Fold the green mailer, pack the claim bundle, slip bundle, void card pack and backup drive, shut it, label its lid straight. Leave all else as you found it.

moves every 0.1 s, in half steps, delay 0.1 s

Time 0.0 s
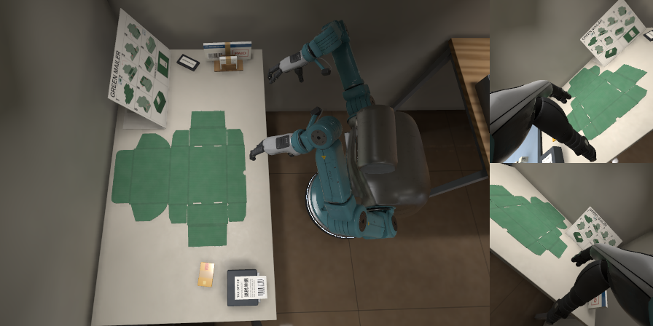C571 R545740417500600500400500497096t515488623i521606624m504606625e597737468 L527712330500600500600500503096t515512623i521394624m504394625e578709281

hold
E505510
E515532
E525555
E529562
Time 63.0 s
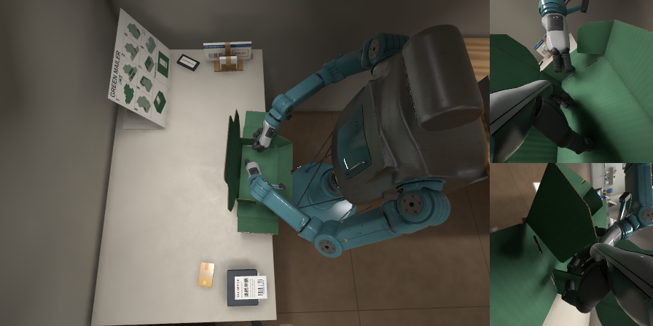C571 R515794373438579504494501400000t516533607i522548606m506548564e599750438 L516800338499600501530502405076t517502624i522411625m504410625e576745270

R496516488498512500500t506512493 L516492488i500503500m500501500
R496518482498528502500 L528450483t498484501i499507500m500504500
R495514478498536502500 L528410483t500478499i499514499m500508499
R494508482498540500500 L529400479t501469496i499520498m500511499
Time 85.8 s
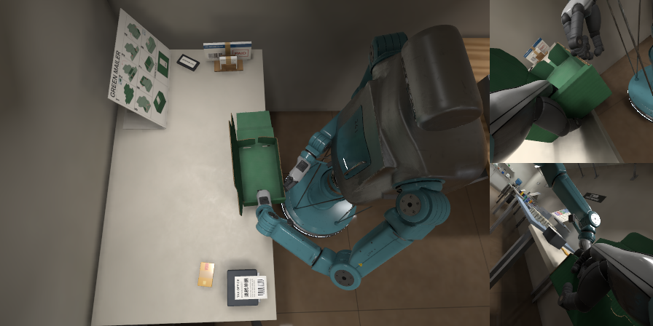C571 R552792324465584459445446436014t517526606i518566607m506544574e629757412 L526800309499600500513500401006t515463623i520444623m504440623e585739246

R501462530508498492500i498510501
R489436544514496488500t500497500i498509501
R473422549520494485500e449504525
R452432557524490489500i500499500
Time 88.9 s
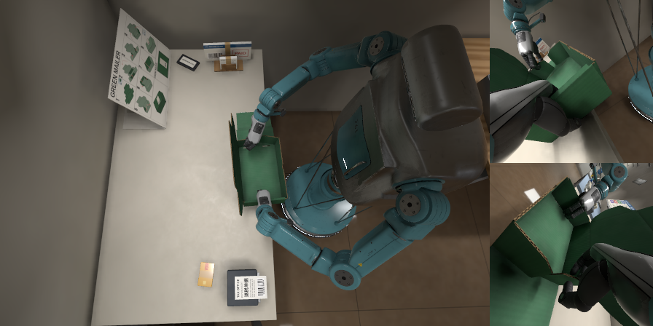C571 R510789374463593508478499402006t517531606i518559608m506544574e584743441 L526800309500600500513500401006t515463623i520444623m504440623e585739246

Ri501495500
Rt501503500i501495500
Rt501504500i501495500
Rt500504500
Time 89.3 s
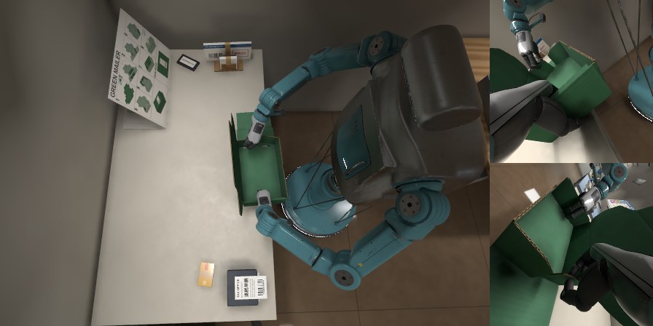C571 R510789374463593508478499402000t518534607i519554608m506544574e584743441 L526800309500600500513500401006t515463623i520444623m504440623e585739246

Rt500500499i500499499
Rt500503497i500496497m500500499
Rt501506496i501493495m500500497
Rt501508496i502492495
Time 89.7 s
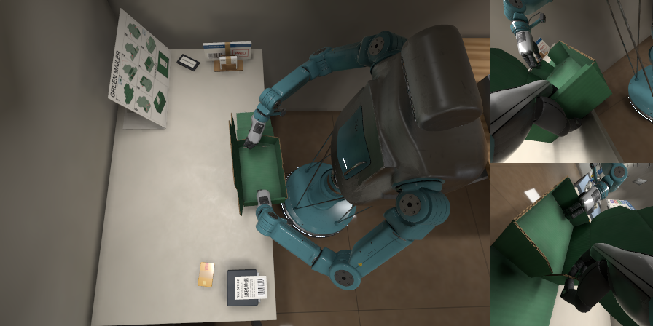C571 R510789374463593508478499402000t517535606i519553608m506544573e584743441 L526800309500600500513500401006t515463623i520444623m504440623e585739246

Rm500500497
Rt501508496i501491495m500500497
Rt501508496m500500497
Rm500500497
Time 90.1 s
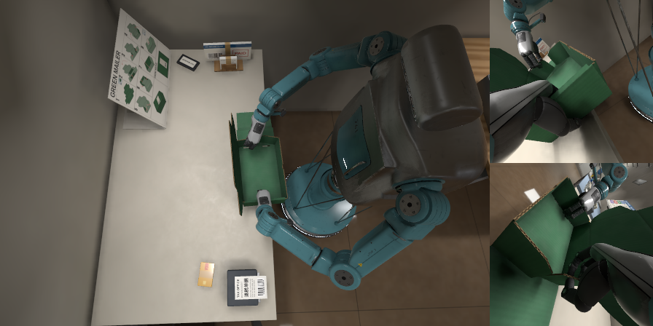C571 R510789374464593507478499402000t516536606i520552608m506544569e584743441 L526800309500600500513500401006t515463623i520444623m504440623e585739246

hold
Rm500500497
hold
Rt503509496m500500497
hold
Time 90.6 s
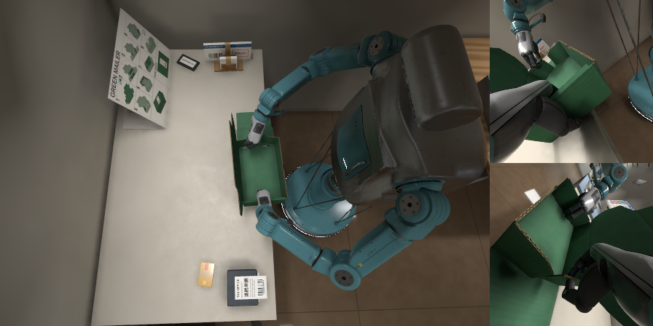C571 R510789374463593507478499402000t516536606i519551608m506544565e584743441 L526800309500600500513500401006t515463623i520444623m504440623e585739246

hold
R502506488500510500500m500501498
R507510476500520500500e519528468
R505514472500522500500
R501518478500520500500
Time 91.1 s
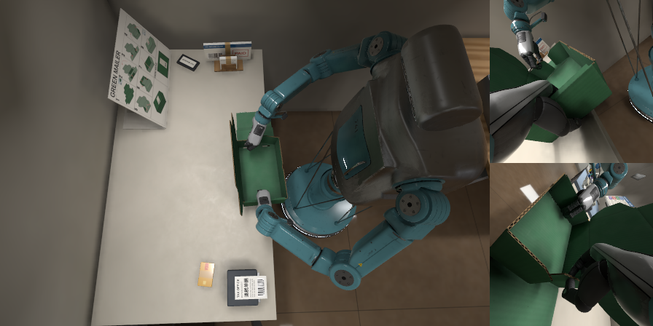C571 R511789370464593510470499405000t517536606i519551608m506545563e586747436 L526800309500600500513500401006t515463623i520444623m504440623e585739246

R498520488
R498526498502504498500
R498524502
hold
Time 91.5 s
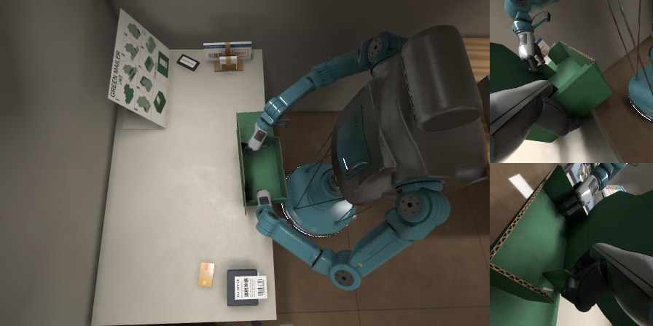C571 R511791368464593512463498407000t518537605i519551607m506545562e587749433 L526800309499600500513500401006t515463623i520444623m504440623e585739246

hold
R498522506 L504516494510500500500
R498526506 L504510492522500501500
Rt501507498i501493497 L504504492528500503500
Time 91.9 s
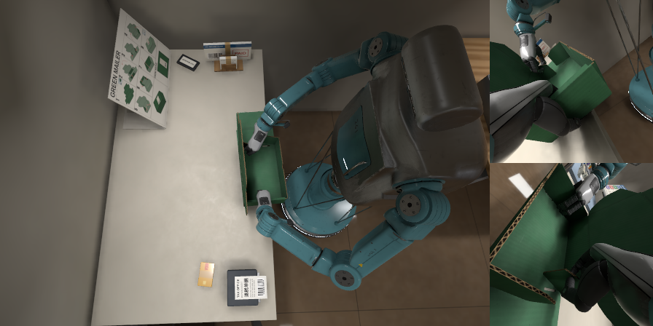C571 R511792368464593512463498407000t518537605i519551607m506545562e587749433 L527800309499600509513509401005t514462623i520443624m504440623e587740245

L502498496530500505500t502491497i500506498
L500492496532500505500t502491497i500509497m500501500
L498488496532500503500
L498488494532500503500i500507498
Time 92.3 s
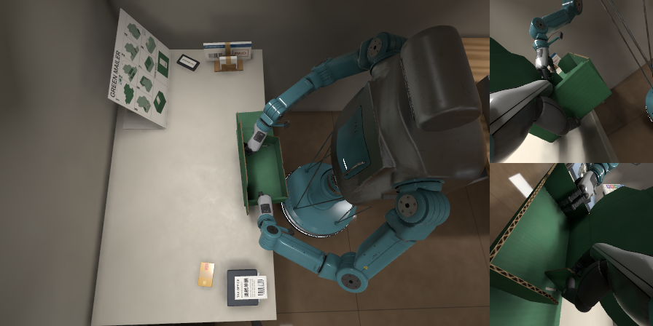C571 R511792368464593512463498407000t517537605i519551607m506545562e587749433 L527799309497596528513528405007t514464623i521443624m504440624e591742245

L500488492532500505500
L500496494524500505500t503483495i500503499
L500504496
L500510498
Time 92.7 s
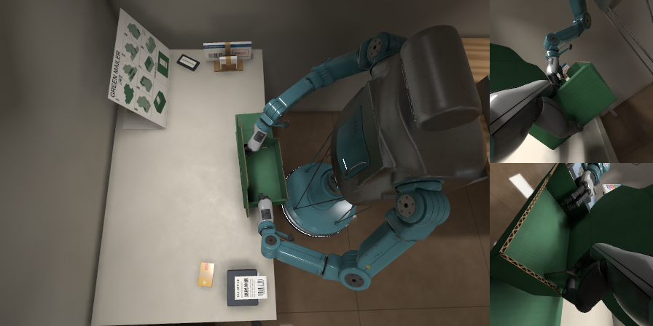C571 R511793368464593512463498407000t517536605i519551608m506545562e587749433 L527798308494591541513541410015t514472625i521443624m504440624e593743246

L500514498
L500520498
L500524498
L502524498
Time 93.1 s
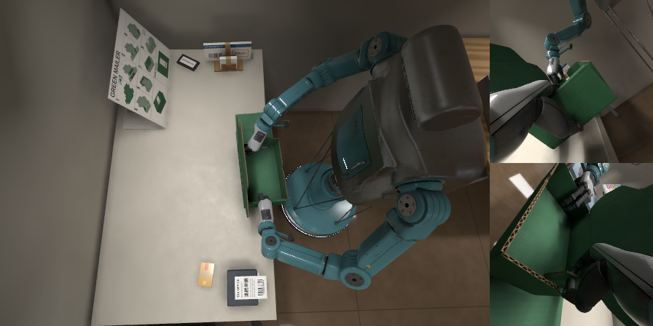C571 R511792368464593512463498407000t517536605i519551608m506545562e587749433 L527798308494591540513541410015t515471625i521441624m504440624e593743247

hold
hold
R500512502t502503499i501496498 L502518500488502496500t502482495
Rt500499500i500499500 L502514500468500493500t502483496e482480484
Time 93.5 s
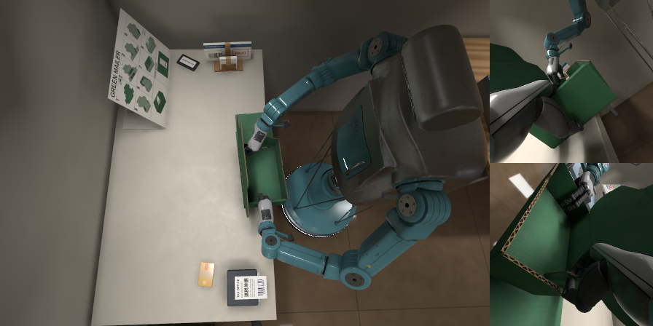C571 R511792368464593512463498407000t517536605i519551608m506545562e587749433 L527798308494592538513539409014t514470625i521441624m504440624e593742245

R500510502i500501500 L502508504460500491500t502486496i500503499m500499500
R500508504t500498500i500502500 L502502508458500493500t501491497i500502499
R500504502t500498500i499503500 L500504508464500495500t501494499i500504499
R500498502t500497500i499504500 L498510506474500497500t501495499
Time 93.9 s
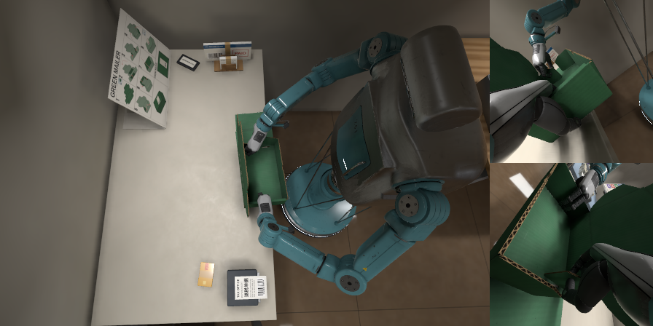C571 R510793368465593513463499407000t516534605i519553608m506545561e587749433 L527800307499600508515508401006t515462623i521442624m504440624e586738244

R502476500t500492501i498512500m500500504 L500516504486500498500
R504450500t500488501i499513500m500499505 L500522500i500502499
R502436500i499510500m500499509 L502524498
R502436496498498500500t500497500m500498508 Lt501491497m500499501
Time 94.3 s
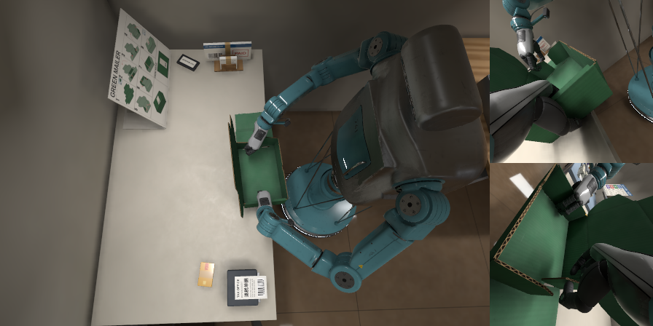C571 R511785368465593513463499407016t516524606i518565608m506544566e586747434 L527800308500600500515500401008t515465624i521445623m504440623e585738245

R513444478490492498500t501502500m500500506 L502522496
R529454459480484495500t501504500m500500503
R542468439472476495500
R548482427466470495500t500502500m500500501
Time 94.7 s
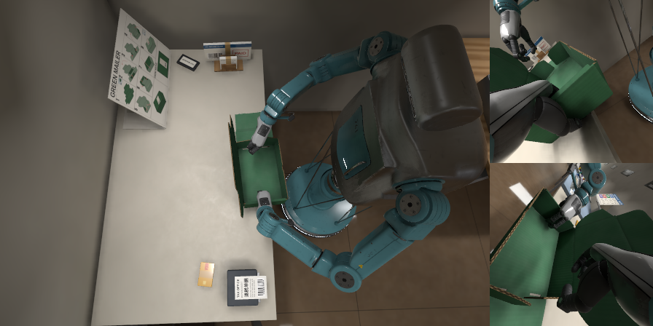C571 R516774362465594501471490405016t517525606i517568608m506544573e585746436 L527800308500600500515500401008t515465624i521445623m505440623e585738245

R550488421462468495500
R548490419462470495500e510512484
R544494419468474495500e507516472
R540500419474478495500e503516464
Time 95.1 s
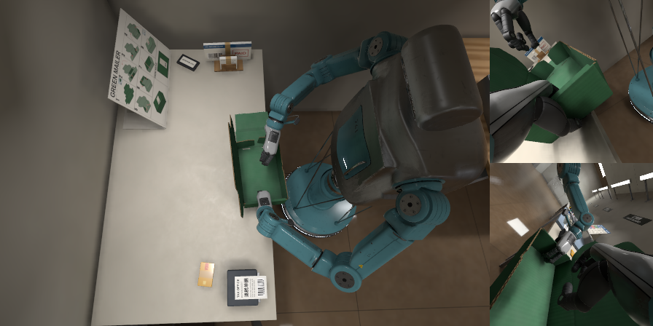C571 R528770342473590466493463407014t517526606i517568608m506544574e587749432 L527800308500600500515500401008t515465624i521445623m505440623e585738245

R532508419482484498500e501516454 Li499500501
R524514419490490498500
R520518419
R516522422498500500500
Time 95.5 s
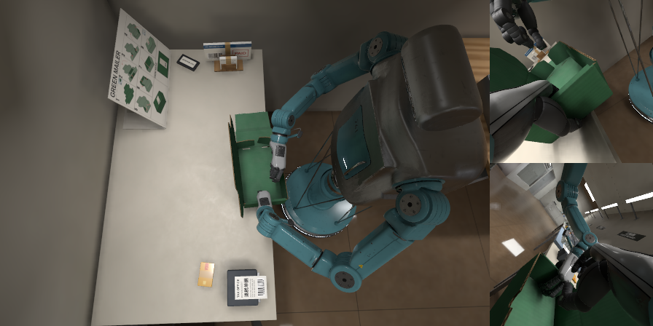C571 R534772326478587456500455411014t517526606i517568608m506544574e586752421 L527800308500600500515500401008t515465624i521445623m504440623e585738245

R512530436
R509538454
R503542474
R500538490
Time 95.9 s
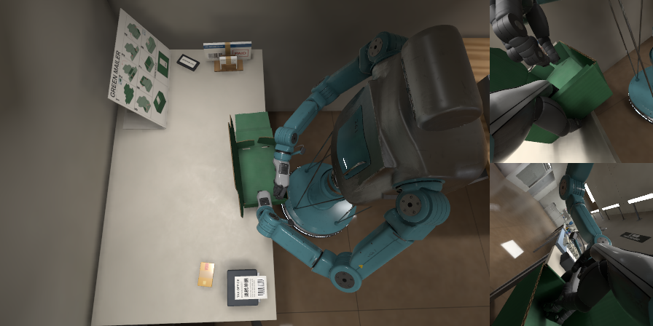C571 R537779313477587456500455411014t517526606i517568608m506544574e588754413 L527800308500600500515500401008t515465624i521445623m504440623e585738245

R498524498
R498510500
hold
hold
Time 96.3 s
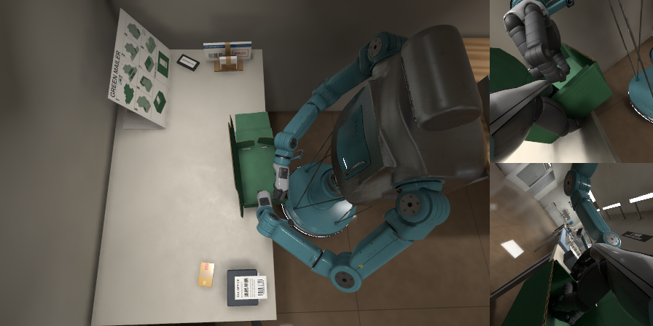C571 R537783313477587456500455411014t517526606i517568608m506544574e588754412 L527800308500600500515500401008t515465624i521445623m504440623e585738245

hold
hold
R498500500
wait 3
R498510500
R498518502
R498518502
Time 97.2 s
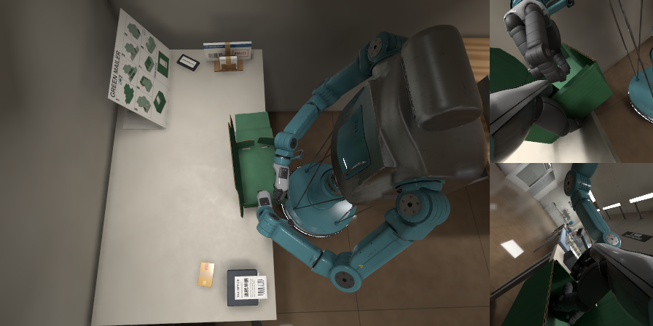C571 R537785313477587456500455411014t517526606i517568608m506544574e588754413 L527800308500600500515500401008t515465624i521445623m504440623e585738245

R498516500
R498520500
R498524500
R498528502
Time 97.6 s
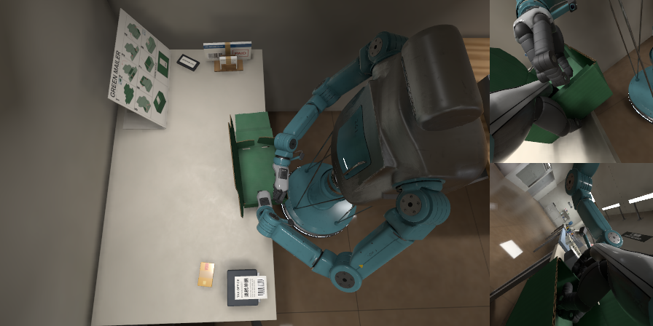C571 R537786313477586455500453411015t517526606i517568606m506544574e588754413 L527800308500600500515500401008t515465624i521445623m504440623e585738245

R500530502i500499503
R500530502
Ri499498504
Ri499498505
